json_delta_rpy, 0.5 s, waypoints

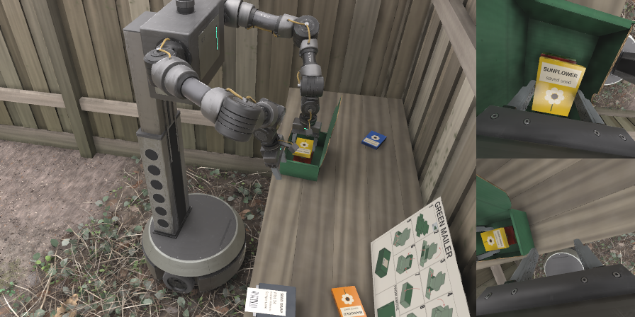R 467 -211 961, 26 20 -94, 0 -98 -21, 70. L 517 54 873, -1 1 -100, -100 2 1, 74. Base. Camera 628 -1322 1948, -21 73 -65, 96 28 1

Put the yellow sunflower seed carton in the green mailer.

{"right": {"position": {"x": -0.3, "y": 0.8, "z": 0.4}}, "left": {"position": {"x": 1.8, "y": -1.3, "z": -27.0}, "rotation": {"roll": -0.2, "pitch": -0.3, "yaw": 0.0}, "grip": 0.83}, "base": {"forward": 0.1, "left": 0.0, "turn_left": 0.0}}
